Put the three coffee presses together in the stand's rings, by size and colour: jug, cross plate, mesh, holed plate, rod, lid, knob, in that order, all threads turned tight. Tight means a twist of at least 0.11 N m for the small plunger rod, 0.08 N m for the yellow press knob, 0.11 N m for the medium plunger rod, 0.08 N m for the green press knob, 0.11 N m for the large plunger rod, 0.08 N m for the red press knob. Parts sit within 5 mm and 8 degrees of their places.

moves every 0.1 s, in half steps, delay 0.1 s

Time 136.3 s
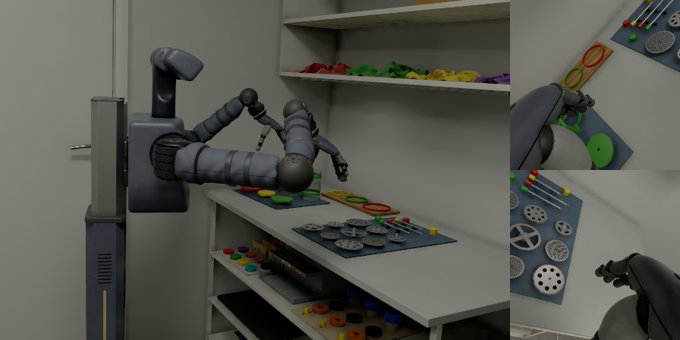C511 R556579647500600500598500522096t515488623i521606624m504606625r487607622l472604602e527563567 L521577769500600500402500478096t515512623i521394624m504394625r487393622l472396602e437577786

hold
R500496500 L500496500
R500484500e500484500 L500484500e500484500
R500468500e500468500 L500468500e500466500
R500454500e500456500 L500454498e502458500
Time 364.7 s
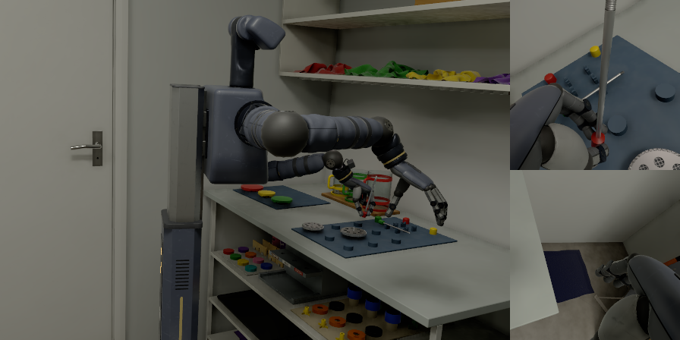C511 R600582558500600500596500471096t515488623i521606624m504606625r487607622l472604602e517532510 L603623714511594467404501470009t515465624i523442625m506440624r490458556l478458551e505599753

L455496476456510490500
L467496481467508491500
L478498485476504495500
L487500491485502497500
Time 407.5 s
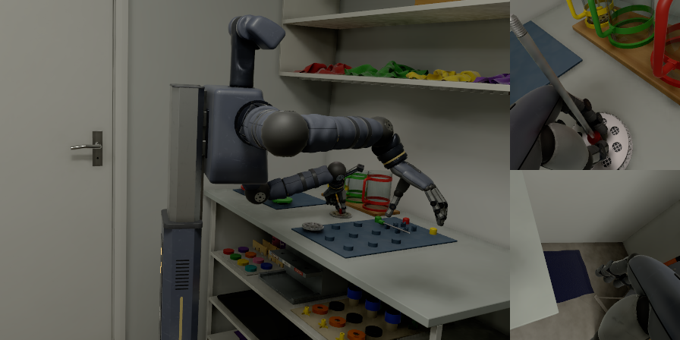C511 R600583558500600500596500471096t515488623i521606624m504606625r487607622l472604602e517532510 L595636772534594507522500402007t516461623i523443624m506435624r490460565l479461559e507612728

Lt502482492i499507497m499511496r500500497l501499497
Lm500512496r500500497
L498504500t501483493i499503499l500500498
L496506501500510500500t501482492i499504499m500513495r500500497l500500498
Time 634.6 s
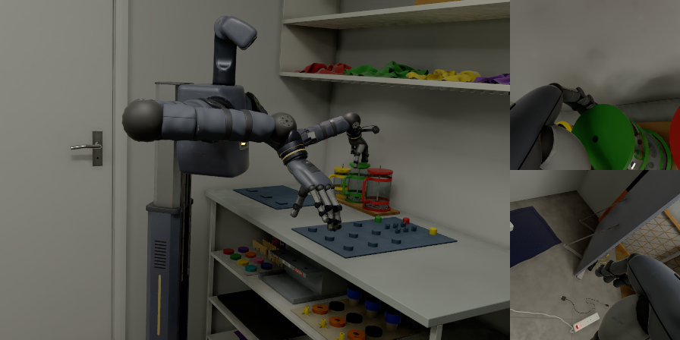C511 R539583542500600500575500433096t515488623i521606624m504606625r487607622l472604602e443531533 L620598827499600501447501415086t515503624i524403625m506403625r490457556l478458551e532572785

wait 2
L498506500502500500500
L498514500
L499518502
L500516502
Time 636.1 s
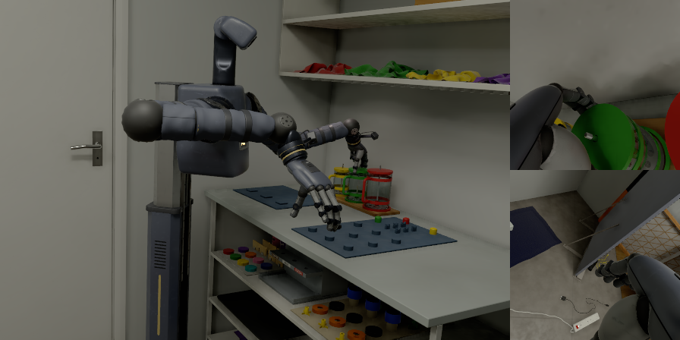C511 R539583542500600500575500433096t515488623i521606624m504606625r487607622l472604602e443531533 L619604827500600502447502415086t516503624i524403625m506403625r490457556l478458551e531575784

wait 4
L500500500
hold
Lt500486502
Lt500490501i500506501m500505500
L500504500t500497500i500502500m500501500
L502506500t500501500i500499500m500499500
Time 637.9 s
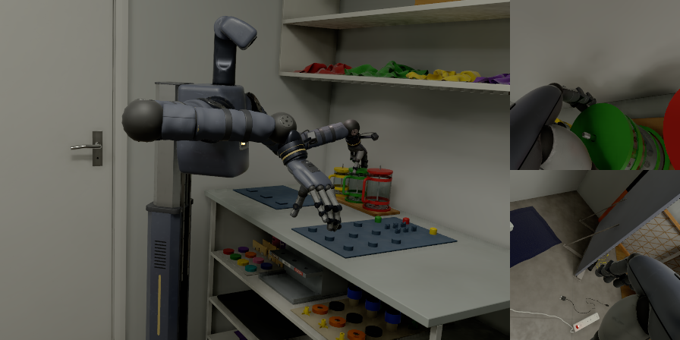C511 R539583542500600500575500433096t515488623i521606624m504606625r487607622l472604602e443531533 L619605827500600502447502415096t516512623i524394624m506394625r490459560l478460554e531575784

Lt499500500r500501505
Lr500500502l501501503
Lr500500501
hold
Ll500500501
L500494500
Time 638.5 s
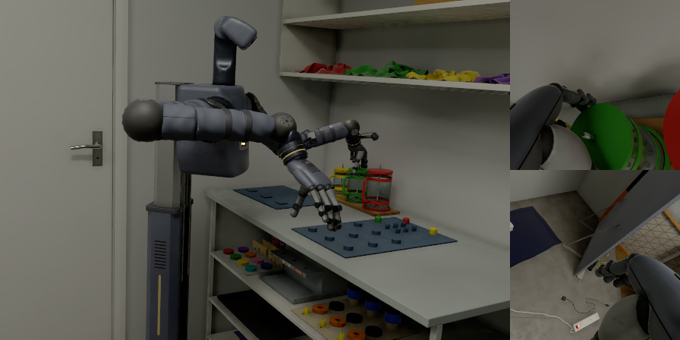C511 R539583542500600500575500433096t515488623i521606624m504606625r487607622l472604602e443531533 L619605827500600502447502415096t515512623i524394624m506394625r490460566l479461559e531575784

L500474500
L501450496500502500500
L509434475500510500500
L521432450500520500500
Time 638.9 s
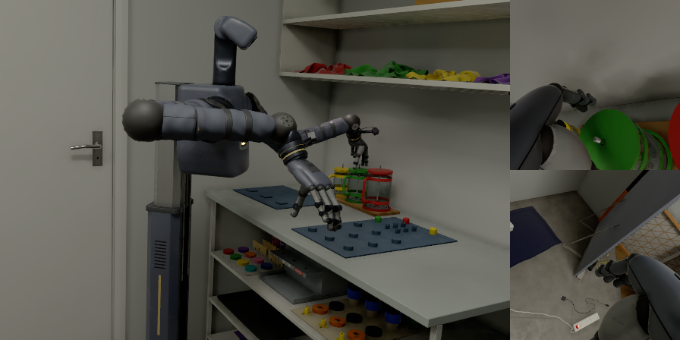C511 R539583542500600500575500433096t515488623i521606624m504606625r487607622l472604602e443531533 L620597827500600502446502416096t515512623i524394624m506394625r490460566l478461560e531573785

L534448420500530500500
L546468399498540500500
L549482388498544500500
L549488388498544500500
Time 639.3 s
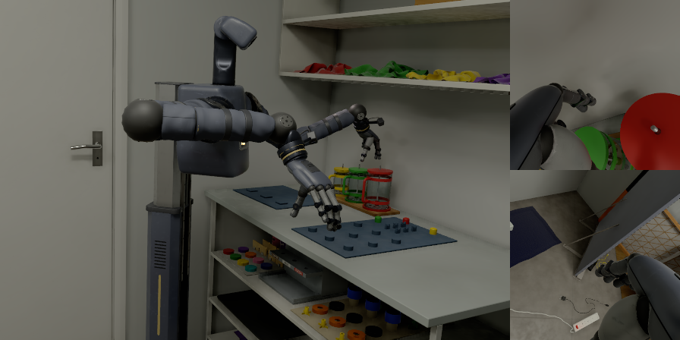C511 R539583542500600500575500433096t515488623i521606624m504606625r487607622l472604602e443531533 L628587808500600502427501432096t515512623i524394624m506394625r490460566l478461560e536572783

L547500388498544500500
L548514390498544500500
L547534394498542500500
L544550399498538499500
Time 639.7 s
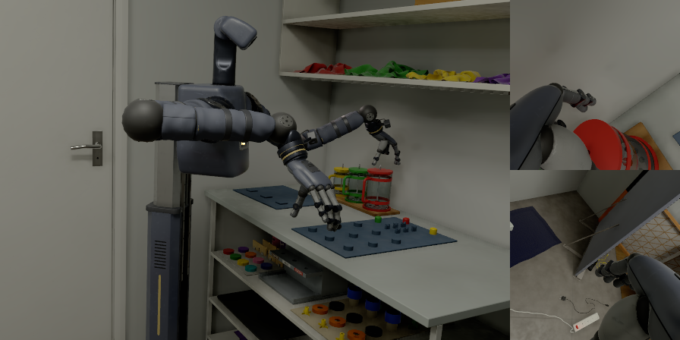C511 R539583542500600500575500433096t515488623i521606624m504606625r487607622l472604602e443531533 L639588784500600501408500460096t515512623i524394624m506394625r490460566l478461560e543574776

L539568406498536499500
L535580416498534500500
L532590427500528500500
L528594436500524498500
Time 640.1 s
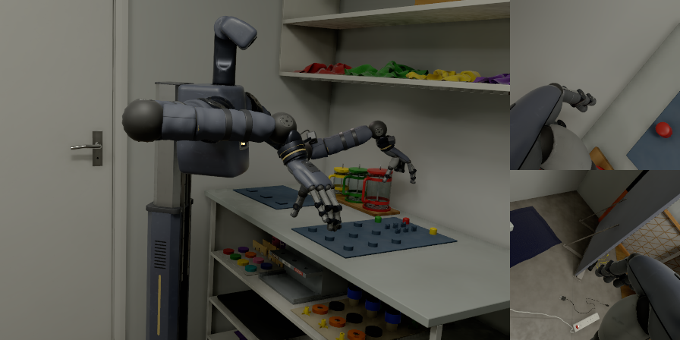C511 R539583542500600500575500433096t515488623i521606624m504606625r487607622l472604602e443531533 L648604764500600500401500486096t515512623i524394624m506394625r490460566l478461560e548579767

L524592445500522498500
L518580455500518500500
L513560466500512500500
L509540479498508500500
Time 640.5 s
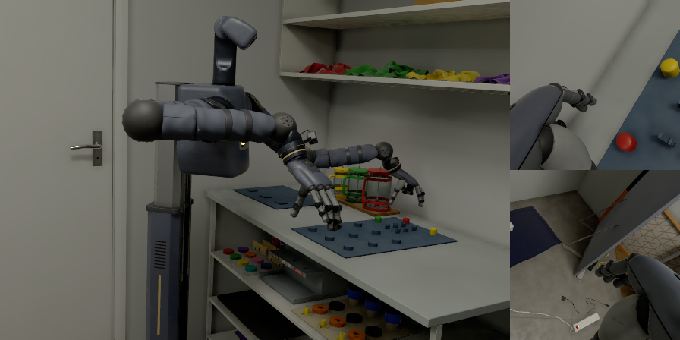C511 R539583542500600500575500433096t515488623i521606624m504606625r487607622l472604602e443531533 L653623753500600501400499501096t515512623i524394624m506394625r490460566l478461560e550584758

L504518491
L501504498500502498500
hold
hold
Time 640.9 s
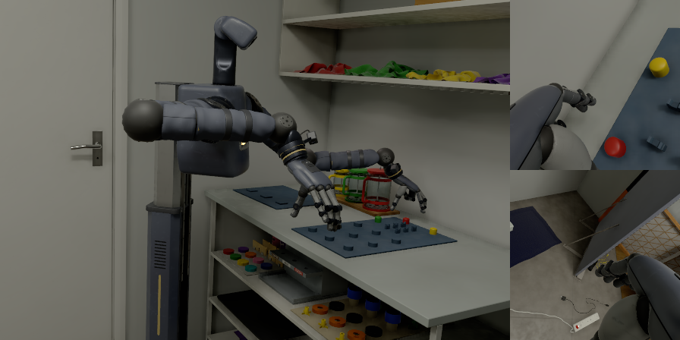C511 R539583542500600500575500433096t515488623i521606624m504606625r487607622l472604602e443531533 L654627751500600500400500504096t515512623i524394624m506394625r490460566l478461560e551585756

hold
L500502500t500499500i500503501m500501500
L498516500t500491501i500512501m500509500
L498530500500498502500t500487501i500514501m500512500
L499534502t500486501i500512500m500512500
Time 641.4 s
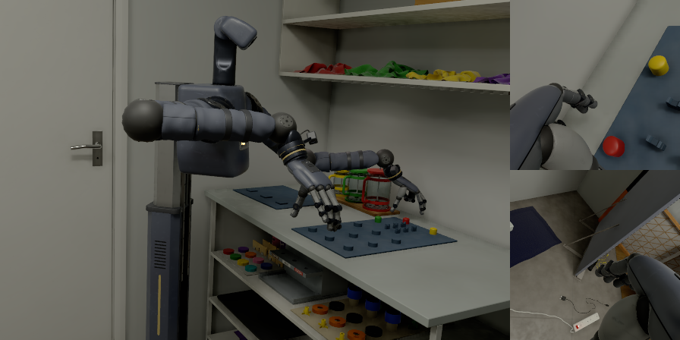C511 R539583542500600500575500433096t515488623i521606624m504606625r487607622l472604602e443531533 L654629751500600500400500504093t514509623i524402626m506399625r490460566l478461560e551585756

L500532502i500510500m500512500
L500530500i500511500m500512500
L500522500i500511500m500512500
L498512500t500499498i500510500m500512500
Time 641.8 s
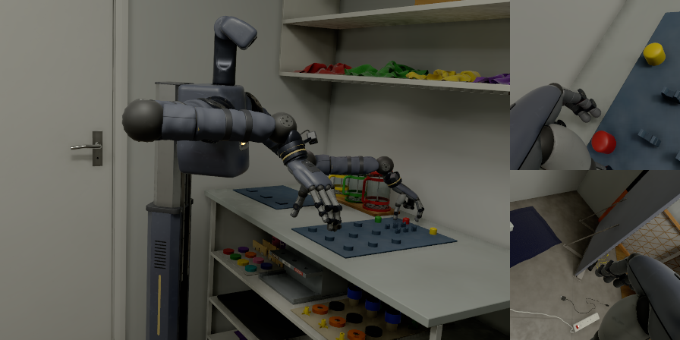C511 R539583542500600500575500433096t515488623i521606624m504606625r487607622l472604602e443531533 L654636751499600500400499503065t515495626i524417626m506414625r490460566l478461560e551586754

Lt500491500i500505500m500505500
Lt500488500i500504500m500505500
Lt500489500
Lt500499500i500504500m500503500
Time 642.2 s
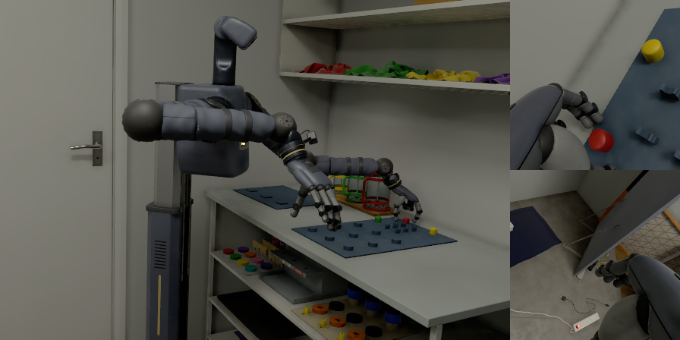C511 R539583542500600500575500433096t515488623i521606624m504606625r487607622l472604602e443531533 L654636751499600500400499503049t515487625i524424626m506423626r490460566l478461560e551587754

Lt501500500i500502500
Lt500492500i500510500m500510500
Lt500488500i500512500m500512500
Lt500488500i500506500m500512500
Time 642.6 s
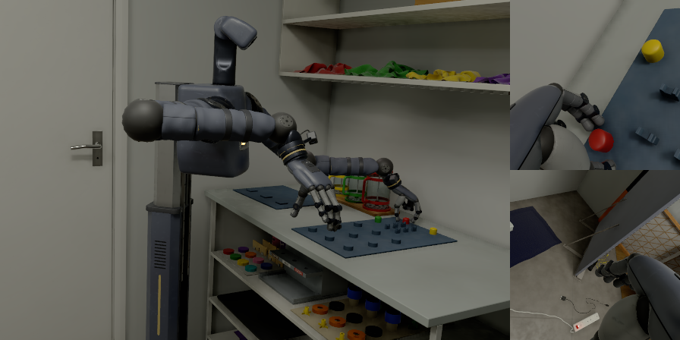C511 R539583542500600500575500433096t515488623i521606624m504606625r487607622l472604602e443531533 L654636751499600500400499503037t515482625i524431626m506429626r490460566l478461560e551587754

Lt500488500i500505500m500506500
Lt500497499i500504499m500502499
Lt500493498i499507499m500504498r500499498l501500498
Lt501489496i499509497m500508496r500500497
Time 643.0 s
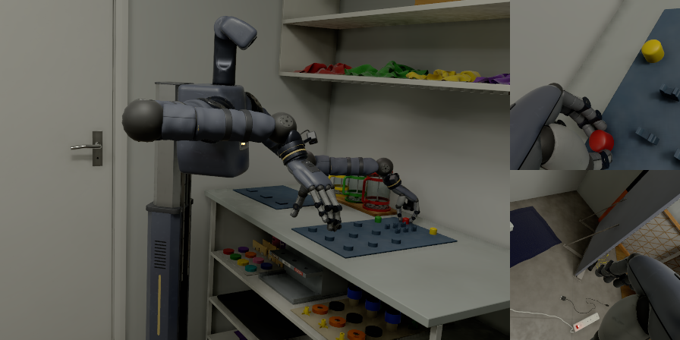C511 R539583542500600500575500433096t515488623i521606624m504606625r487607622l472604602e443531533 L654636751499600500400499503021t515473625i524438626m506437626r490460566l478461560e551587754

Lt501491497i499505498m500505498l501500497
Lt501490498i499506499m500505499r500500497l501500497
Li499505499r500500497
Lr500500497l501500498
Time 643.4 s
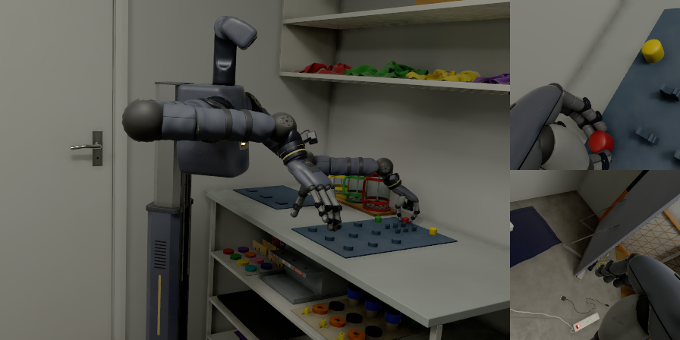C511 R539583542500600500575500433096t515488623i521606624m504606625r487607622l472604602e443531533 L654636751499600500400499503019t515473624i524439626m506438625r490460562l479461556e551587754

Lm500505498r500500497l500500498
hold
Lr500499497l500500498
L500490500
L500478500
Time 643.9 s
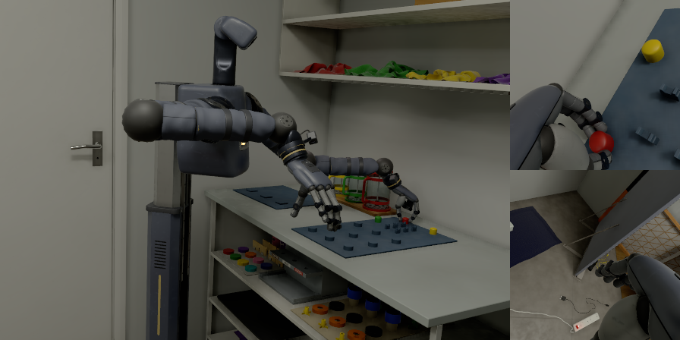C511 R539583542500600500575500433096t515488623i521606624m504606625r487607622l472604602e443531533 L654636751499600500400499503019t515473624i524439626m506439625r490460559l479461554e551587754

L500474500r499499499l500499499
L500476500
L500484502
Lr500499499l500499499
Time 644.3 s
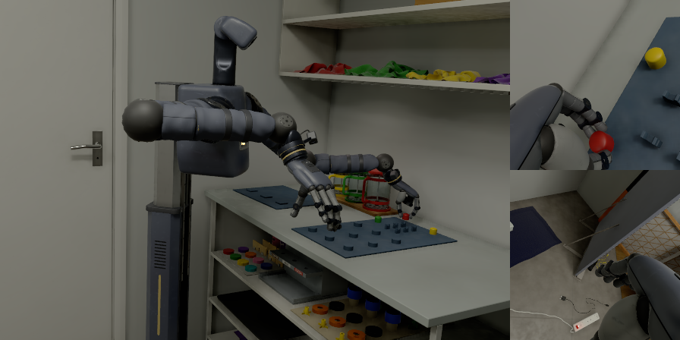C511 R539583542500600500575500433096t515488623i521606624m504606625r487607622l472604602e443531533 L654632751500600500400500503019t515473624i524439626m506439625r490459557l479460552e551586755

L500500500
hold
hold
Le498490517
Le499478531
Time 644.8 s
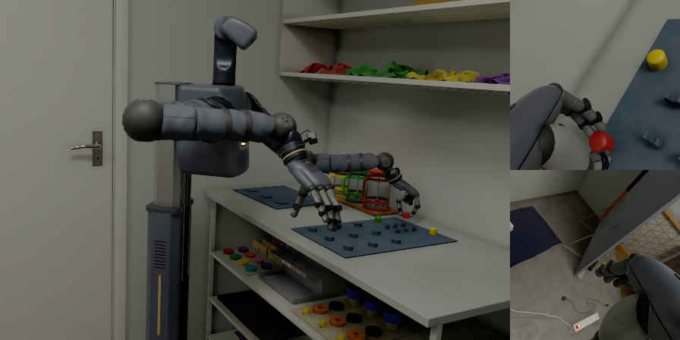C511 R539583542500600500575500433096t515488623i521606624m504606625r487607622l472604602e443531533 L654631751499600500400499503019t515473624i524439626m506439625r490458556l478459551e551586755

L500498500e500472533
Le501472529
Le503470528
Le504468526
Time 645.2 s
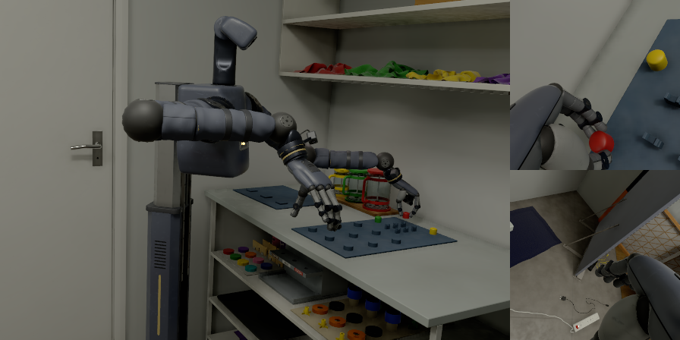C511 R539583542500600500575500433096t515488623i521606624m504606625r487607622l472604602e443532533 L654631751499600500400499503019t515473624i524439626m506439625r490458556l478459551e551580761

Le503468522
Le505468519
Le506468517
L500500500e506468515
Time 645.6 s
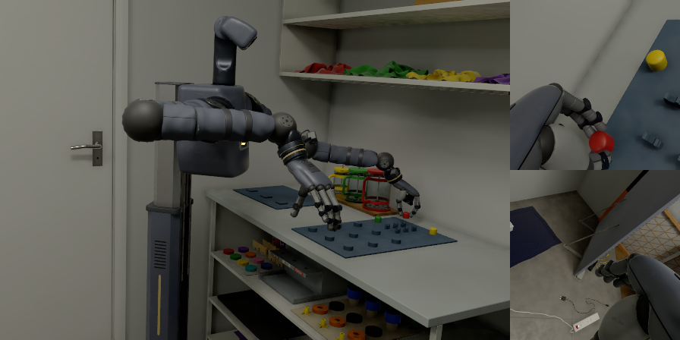C511 R539583542500600500575500433096t515488623i521606624m504606625r487607622l472604602e443532533 L654631751500600500400500503019t515473624i524439626m506439625r490458556l478459551e552573766

Le507468513
Le507466511
Le506468509
L498500500e508468506
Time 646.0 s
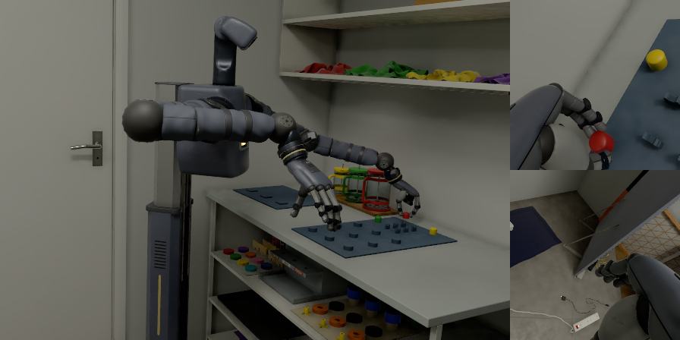C511 R539583542500600500575500433096t515488623i521606624m504606625r487607622l472604602e443532533 L654631751500600500400500503019t515473624i524439626m506439625r490458556l478459551e554566769

Le506466507
Le509468504
Le510472500
hold
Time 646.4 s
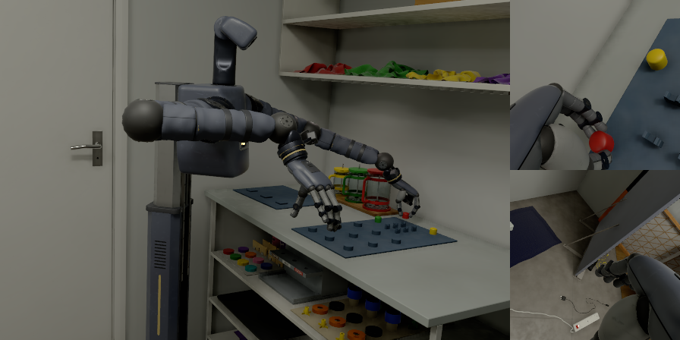C511 R539583542500600500575500433096t515488623i521606624m504606625r487607622l472604602e443532533 L654631751500600500400500503019t515473624i524439626m506439625r490458556l478459551e555559770

hold
hold
hold
L495482512500490500500
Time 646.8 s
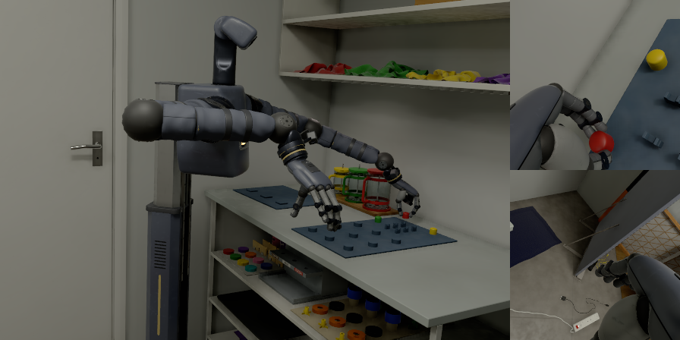C511 R539583542500600500575500433096t515488623i521606624m504606625r487607622l472604602e443531533 L654631751500600500400500503019t515473624i524439626m506439625r490458556l478459551e556557770

L489460523500480500500
L484438537500468500500t502489497r500499499l500499500e482460535
L480422544500458500500
L476410553500452500500
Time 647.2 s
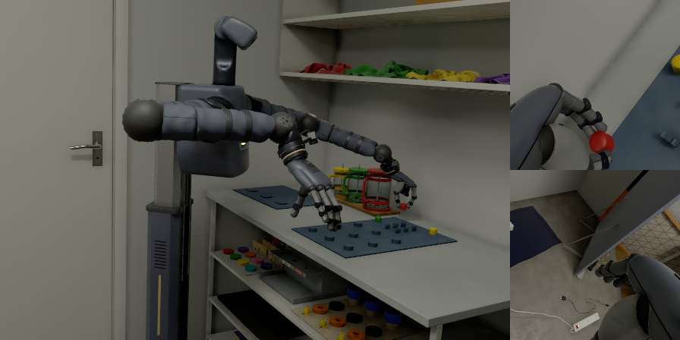C511 R539583542500600500575500433096t515488623i521606624m504606625r487607622l472604602e443532533 L651621757500600500401500485019t515473624i524439626m506439625r490458556l478459551e554552775

L474404555500450500500t501488497i499506498m500506498
L475402557500448500500t501486497i499507498
L475404557500446502500t501486496
L473414560500444502500
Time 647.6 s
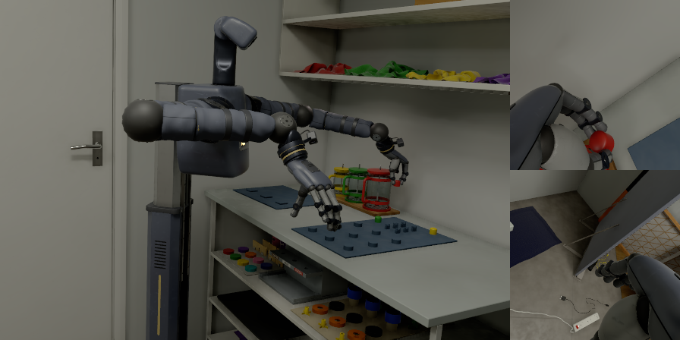C511 R539583542500600500575500433096t515488623i521606624m504606625r487607622l472604602e443532533 L646600769501600500414501449019t516473624i524439626m507439625r490457556l478458551e548544782

L473428560500442502500i499508498m499507497e495470505
L472448562500442502500
L472464564500442502500
L472478564500442500500
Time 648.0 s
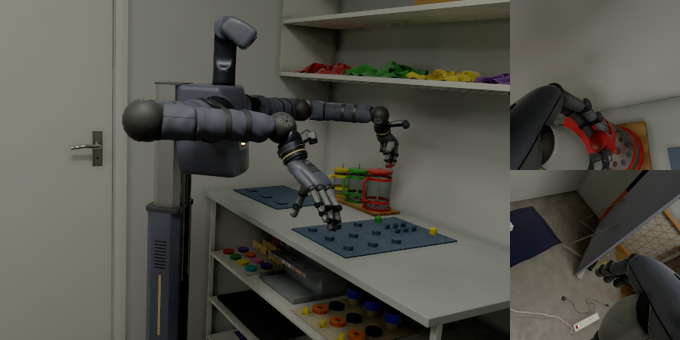C511 R539583542500600500575500433096t515488623i521606624m504606625r487607622l472604602e443531533 L639586782500600500444500417018t516472624i525440626m506439625r490457556l478458551e547539784

L474484562500442500500
L474490555500448502500
L478494546500456502500t501488497i498507498m500506498
L484496535500468502500t501490498i498506498m500505498
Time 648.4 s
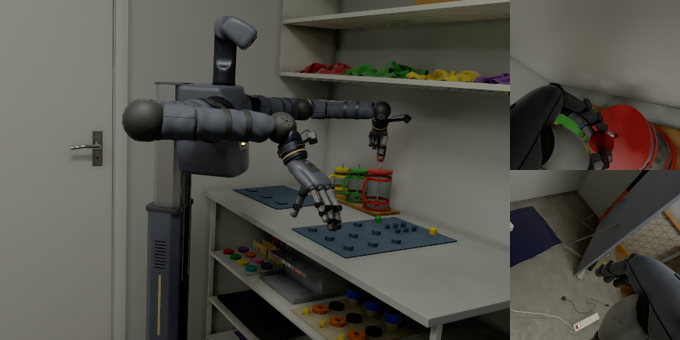C511 R539583542500600500575500433096t515488623i521606624m504606625r487607622l472604602e443531533 L633583795500600500482500402018t516472624i525440626m506439625r490457556l478458551e548538783

L489498523500478500500t500492498i499505498m500504498
L495498514500488500500
hold
Lt501490498
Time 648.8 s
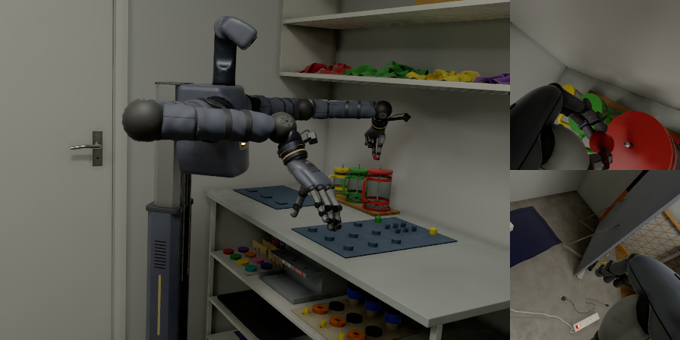C511 R539583542500600500575500433096t515488623i521606624m504606625r487607622l472604602e443531533 L631583800500600500496500400019t515473624i524440626m506439625r490457556l478458551e549538782

hold
L503502497502500500500t501489498
L515508494501500498500
L527514492500500498500
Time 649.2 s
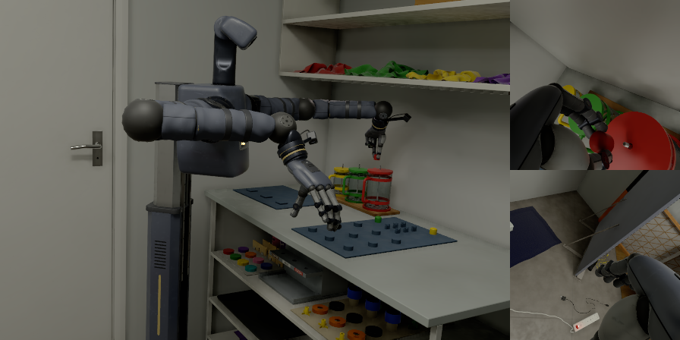C511 R539583542500600500575500433096t515488623i521606624m504606625r487607622l472604602e443531533 L632583799500600500496500400019t515473624i524440626m506439625r490457556l478458551e549538781

L523520492500500498500
L511520495500500498500
L502512500
hold
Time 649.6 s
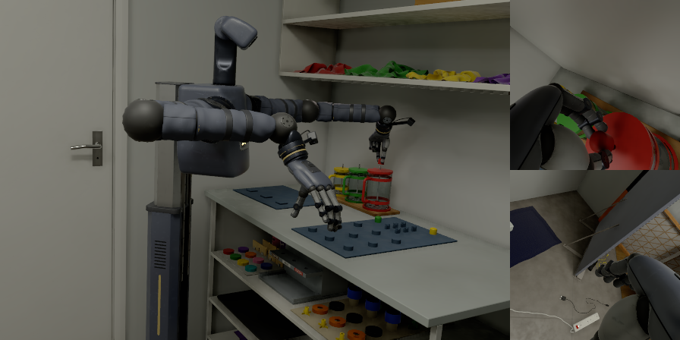C511 R539583542500600500575500433096t515488623i521606624m504606625r487607622l472604602e443531533 L636587798502600500496500400019t515473625i524440626m506439625r490457556l478458551e553539778

hold
hold
L500500500
L499504502
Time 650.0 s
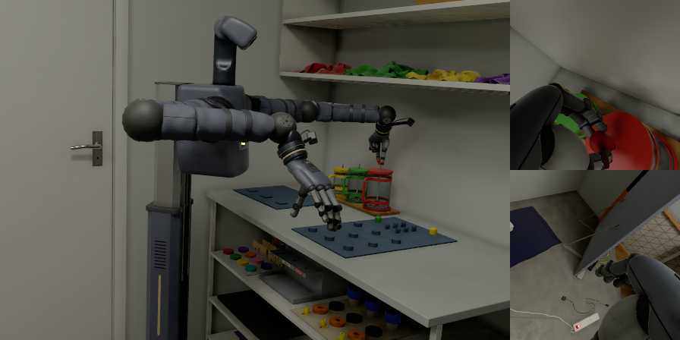C511 R539583542500600500575500433096t515488623i521606624m504606625r487607622l472604602e443531533 L636587798502600500496500400019t515473625i524440626m506439625r490457556l478458551e553540778

L499508502
L498510500
L500510500
L500510500
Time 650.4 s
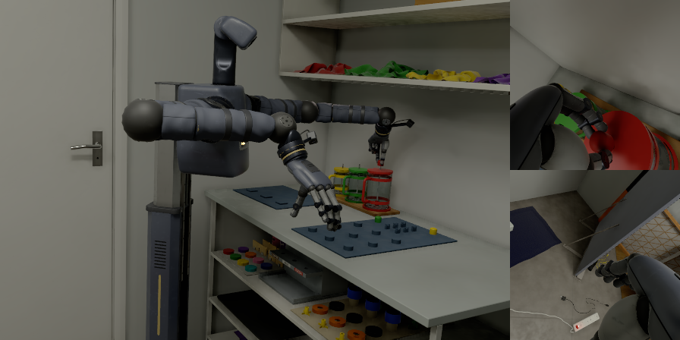C511 R539583542500600500575500433096t515488623i521606624m504606625r487607622l472604602e443531533 L635589798502600500496500400019t515473625i524440626m506439625r490457556l478458551e552540778

L500508500
hold
Lt501489497i498506498
Lt501487497i498507498m500505499
